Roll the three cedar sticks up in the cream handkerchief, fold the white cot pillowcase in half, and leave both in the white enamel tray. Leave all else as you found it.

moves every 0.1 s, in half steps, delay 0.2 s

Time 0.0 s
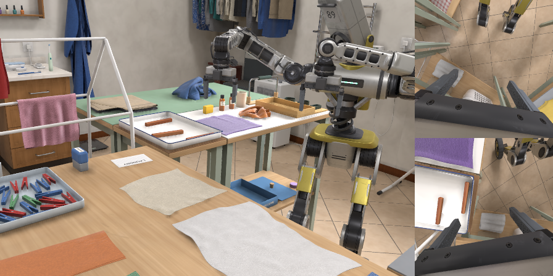C519 R513590635500600500591500459110e534533704 L596584576500600500591500458110e666541563

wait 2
R496500498498500501500
R490502493496500505500
R482502488493500510500
R476502483489498513500e502500503
R469500480486498515500e502498503
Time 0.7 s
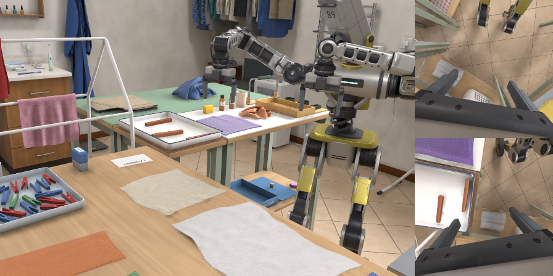C519 R511590634496600497591502459110e534534704 L596584576500600500591500458110e666541563

R461496476484498519500e502500503
R456494472482496523500e501502504
R451490469480494527500e502502506
R447484464478492531500e502502506
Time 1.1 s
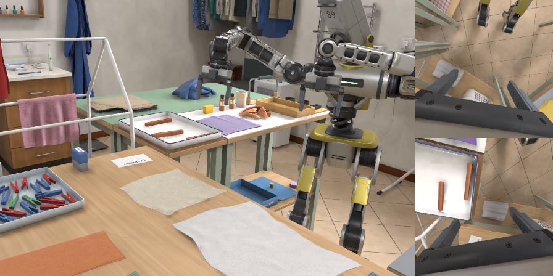C519 R501590627481597483591511460110e535534705 L596584576500600500591500458110e666541563

R445478461476492532500e504502509
R444472456473488534500e503502508
R446464455472484537500e504502509
R450454454472482540500e504502509
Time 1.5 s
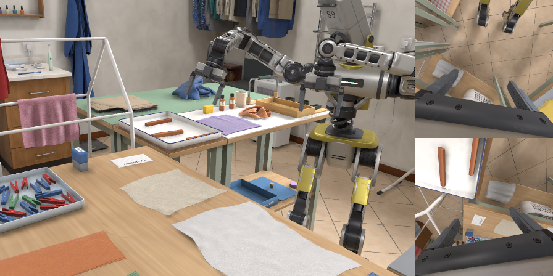C519 R490585620462586466590525463110e535534706 L596584576500600500591500458110e666541563

R456446452471478542500e504504509
R465438451471474545500e505504511
R480434451472470547500e505504511
R494430450474466546500e504504512
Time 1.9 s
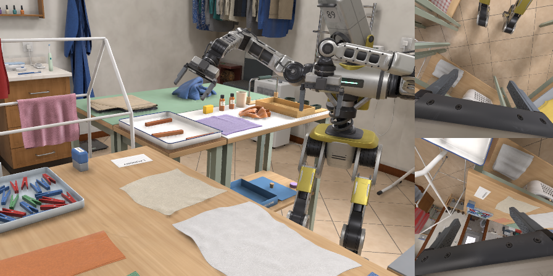C519 R481574609446562442584545470110e536535708 L596584576500600500591500458110e666542563

R509430454475460547500e504506512
R526434457476456546500e504506512
R547440462479452547500e504508512
R563446468482450547500
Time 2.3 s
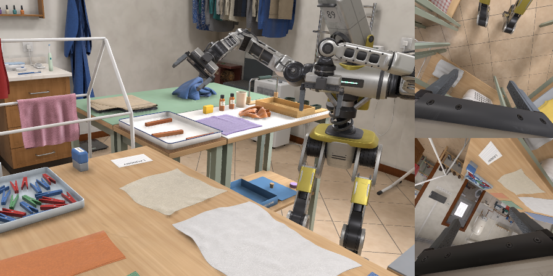C519 R482559599451530418571569483110e537536710 L596584576500600500591500458110e666541563

R573454478484446550500e504508512
R565462495492448562500e505508514
R546474514503456574500e507510517
R527486528509464579500e509508516
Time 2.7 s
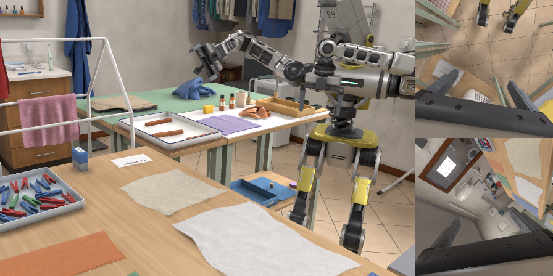C519 R498548595484505401534594499110e538537713 L596584576500600500591500458110e666541563

R518504536513468581500e509506516
R513524542519468579500e509506516
R507540549526468575500e508508514
R502556555531470568500e508510514
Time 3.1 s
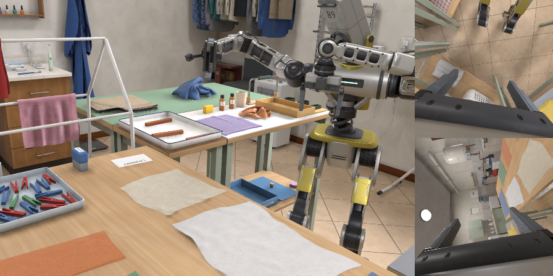C519 R501549602502511401480597511110e540539717 L596584576500600500591500458110e666541563

R495566565535470563500e508510514
R486574574539470558500e508508514
R477578582541474552500e506508513
R472578588544476548500e506510513
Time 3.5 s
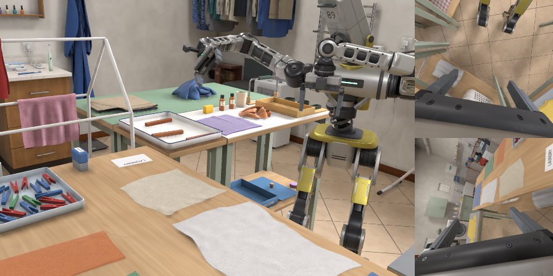C519 R500563616512540409433571523110e542541720 L596584576500600500591500458110e666541563

R468576596546478541500e505510511
R467570602549480534500e504510509
R466564608547482528500e507506510
R467558609546484524500e506506508
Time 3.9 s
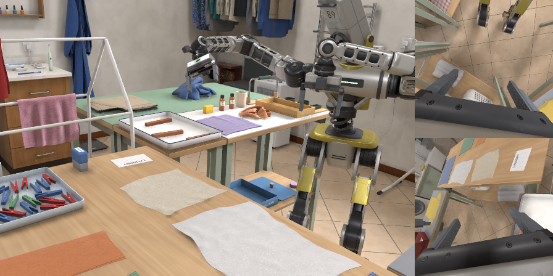C519 R494580637508571430411537527110e543544723 L596584576500600500591500458110e666541563

R469548608546486519500e503510508
R474540605544490513500e503510508
R477534599541492510500e505506507
R481526594537494508500e503506505
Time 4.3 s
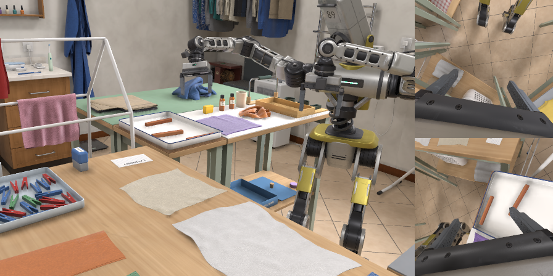C519 R486592664502593462404513526110e544546725 L596584576500600500591500458110e666541563

R484520588535496505500e503508505
R489514579531496502500e500506503
R491510567526496501500e501506504
R494508558523498501500e502504503
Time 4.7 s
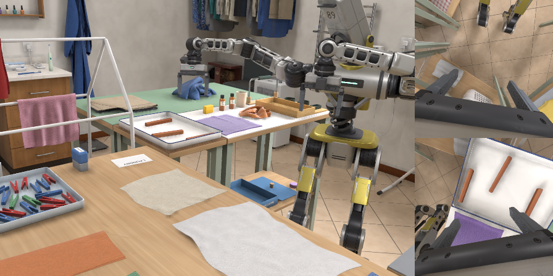C519 R483595681500599484403504524110e545547726 L596584576500600500591500458110e666542563

R496506547519500499500e501504502
R498502536514500500500e501502502
R499500523e502502503
R501500512504500499500
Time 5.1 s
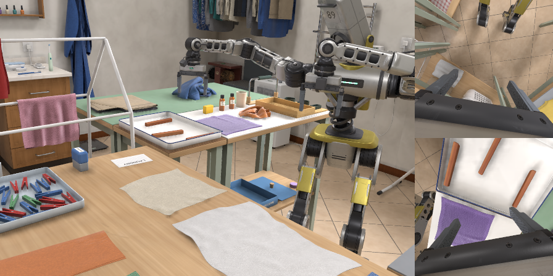C519 R482596691500600498403500524110e546548727 L596584576500600500591500458110e666541563

hold
R500502500
hold
R500500500
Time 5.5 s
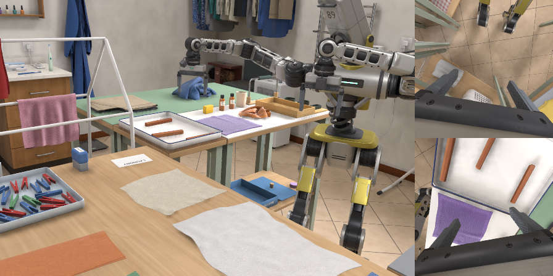C519 R482597693500600500403500524110e546548727 L596584576500600500591500458110e666541563

B501500499
B508500496
B520500491
B533500485
B544499480
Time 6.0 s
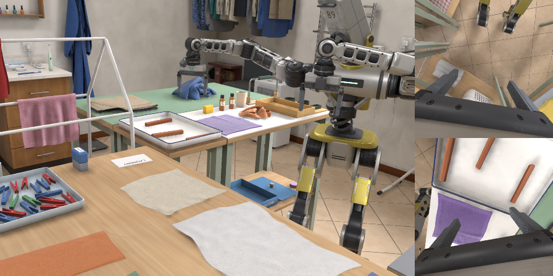C519 R482596692500600500403500525110e545548725 L594583574500600500590500457110e663541559

B553499476
B559498473
R500500500 B561498471
B561498472
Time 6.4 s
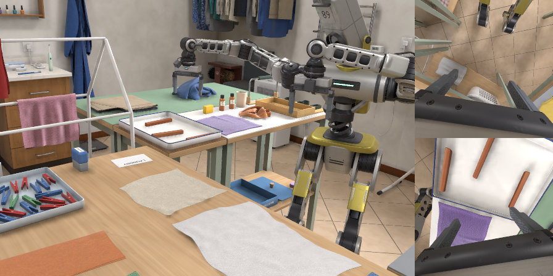C519 R475597685500600500405500531110e540548713 L580584560500600500588500452110e646541539

B558499473
B553499476
B544499479
B533499484
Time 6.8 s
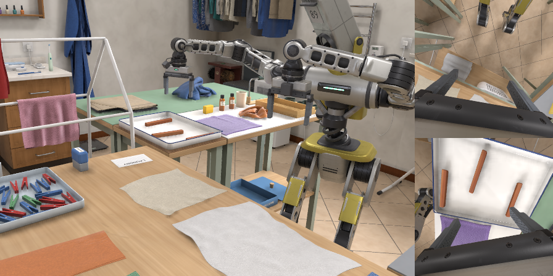C519 R466597676500600500408500539110e533548699 L559584543500600500583500444110e624541516

R500500500 B520500490
B509500496
B508500493
B518500481
